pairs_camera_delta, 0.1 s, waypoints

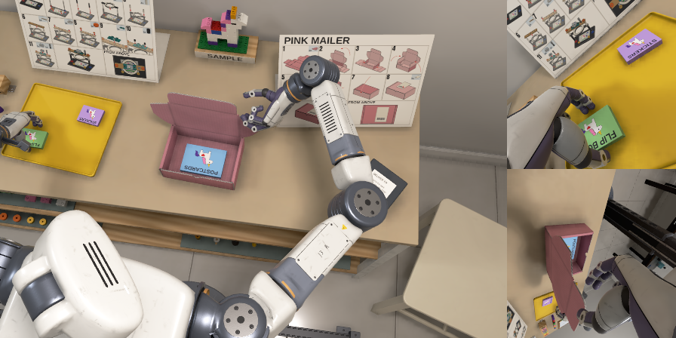R -15 -160 1203, -86 -20 47, -4 94 33, 40, tips 15 19 124, 23 74 125, 6 74 125, -10 40 66, -22 39 59. L -675 -101 1439, 0 34 94, -18 93 -33, 69, tips 16 -4 124, 24 -88 125, 6 -88 126, -10 -40 66, -21 -39 60. Base. Camera 1330, 0 -35 -94

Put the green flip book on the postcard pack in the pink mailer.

R: position x=+0 y=-1 z=+1 grip=+1 thumb thumb_x=+0 thumb_y=-1 thumb_z=+0 index index_x=+0 index_y=+0 index_z=+0 middle middle_x=+0 middle_y=+0 middle_z=+0 ring ring_x=+0 ring_y=+0 ring_z=-1 little little_x=+1 little_y=+0 little_z=-1 | L: position x=+0 y=+1 z=+0 rotation rx=+0.1 ry=+0.0 rz=+0.0 grip=-2 thumb thumb_x=-1 thumb_y=-3 thumb_z=+0 index index_x=+0 index_y=+3 index_z=+0 middle middle_x=+0 middle_y=+3 middle_z=+0 little little_x=+0 little_y=+1 little_z=+0 | base forward=+0 left=+0 turn_left=+0.0
